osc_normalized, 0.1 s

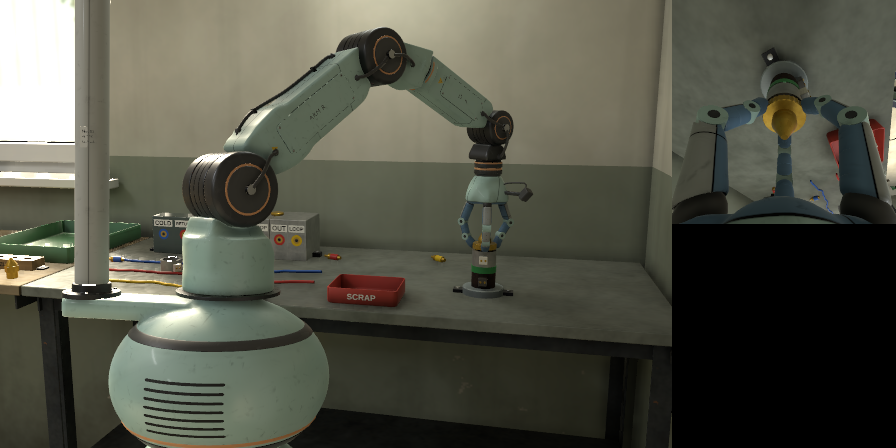R 443 -424 113, 0 1 -100, -50 87 0, 41, tips 0 -28 145, 25 15 145, -25 15 146. Base. Camera -1098 -354 422, 97 16 -17, 17 -99 0

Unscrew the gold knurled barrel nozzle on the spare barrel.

[0.000, 0.001, -0.003, 0.001, 0.002, -0.031, 0.45, 0.000, -0.048, 0.016, 0.060, 0.037, 0.025, -0.060, 0.038, 0.025, 0.000, 0.000, 0.000]
